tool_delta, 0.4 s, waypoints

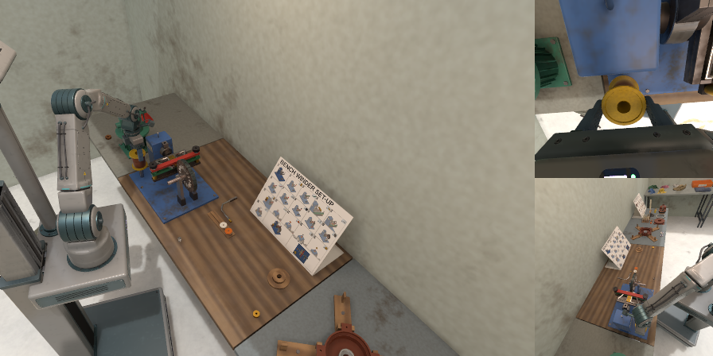R -512 1059 1242, 0 100 0, 63 0 -78, 70. Base. Camera 2033, 6 68 73, 100 -9 0

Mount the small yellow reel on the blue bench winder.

R499501506500500500490 B500500500
